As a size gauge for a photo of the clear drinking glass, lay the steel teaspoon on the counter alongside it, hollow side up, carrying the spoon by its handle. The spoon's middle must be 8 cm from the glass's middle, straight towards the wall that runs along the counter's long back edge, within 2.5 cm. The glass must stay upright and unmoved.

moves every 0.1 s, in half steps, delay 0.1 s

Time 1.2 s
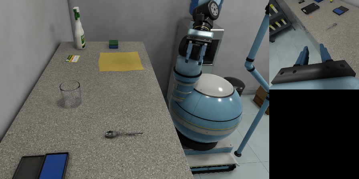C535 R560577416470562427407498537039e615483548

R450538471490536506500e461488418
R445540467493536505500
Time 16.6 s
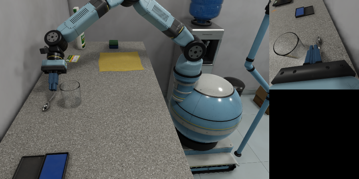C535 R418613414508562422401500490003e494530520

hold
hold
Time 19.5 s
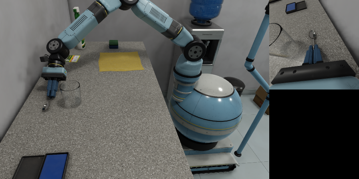C535 R414623415502561421400500498006e491535521

R522488490500488500500
R520498489500488500500
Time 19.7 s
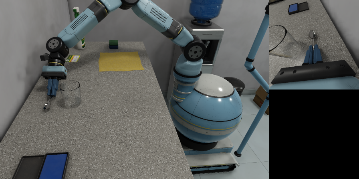C535 R415621414504562421400500495006e492534520

R517506491500490500500
R511508493
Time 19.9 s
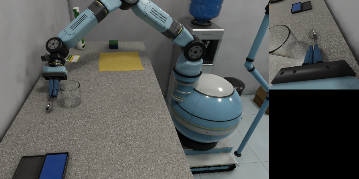C535 R418622413508562422401500490006e491535519

R506506497
R503504499
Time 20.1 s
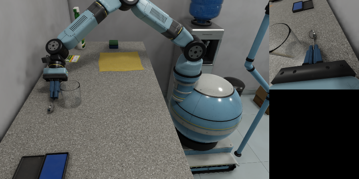C535 R418623413509562422401500489006e491535519

R502502501
hold
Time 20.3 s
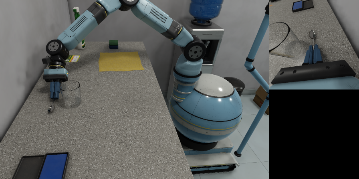C535 R418624413509562422401500489006e491536519

hold
R502498501500500500520
hold
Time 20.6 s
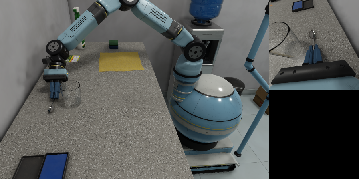C535 R418624413509562422401500489006e491536519

hold
R501496498
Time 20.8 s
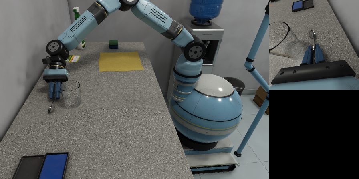C535 R418624413509562422401500489018e491536519

hold
hold
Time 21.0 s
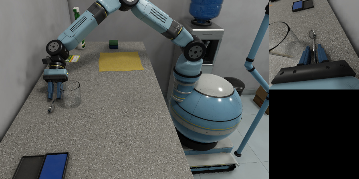C535 R418624413509562422401500489026e491536519

R501490503
R501480505
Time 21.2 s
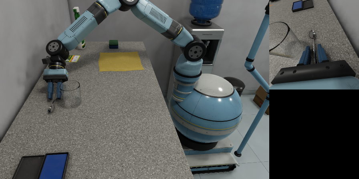C535 R418624413509562422401500489026e491536519

R500466512
R499450518
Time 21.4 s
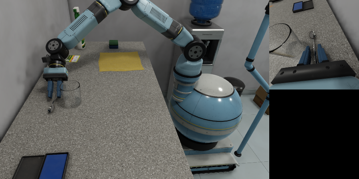C535 R418621414509562422401500489026e492534520

R496434528
R493418537
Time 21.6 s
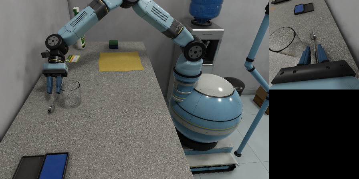C535 R418616415509562422401500489026e493532520

R491408548
R490406554
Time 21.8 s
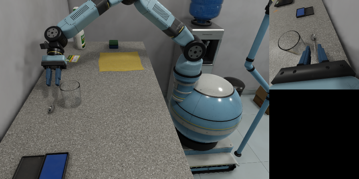C535 R417608420509562422401500489026e496528522

R489418551
R491436541
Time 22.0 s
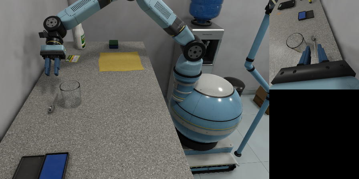C535 R416598426508562422401500489026e499524525

R496456528
R499472518
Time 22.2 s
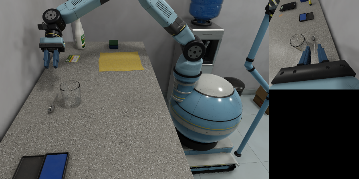C535 R415592429509562422401500489026e501521526

R500486509
R501492503
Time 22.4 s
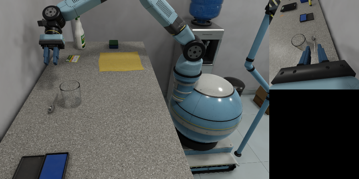C535 R414590431509562422401500489026e502520527

hold
hold
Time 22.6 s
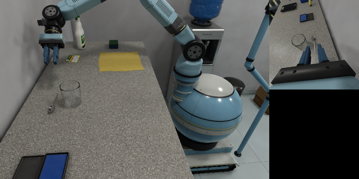C535 R414590431509562422401500489026e502520527

hold
hold
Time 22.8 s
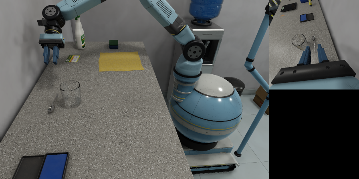C535 R414590431509562422401500489026e502520527

hold
hold
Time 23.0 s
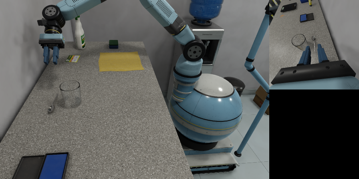C535 R414590431509562422401500489026e502520527

hold
hold
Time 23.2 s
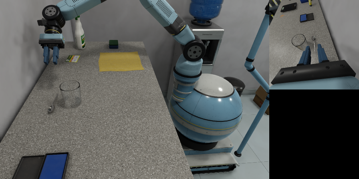C535 R414590431509562422401500489026e502520527

done
